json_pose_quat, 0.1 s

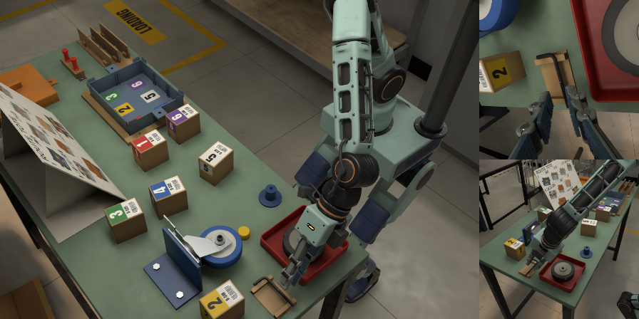R 534 245 66, 50 2 -87, -86 -4 -50, 21. Base. Camera 943 583 1025, -41 -52 -75, -79 61 1
{"arm": {"position": [0.534, 0.245, 0.066], "rotation": [0.188, -0.697, 0.668, -0.179], "gripper": 0.021}, "base": [0.000, 0.000, 0.000]}

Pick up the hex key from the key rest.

{"arm": {"position": [0.541, 0.246, 0.044], "rotation": [0.187, -0.698, 0.668, -0.179], "gripper": 0.013}}
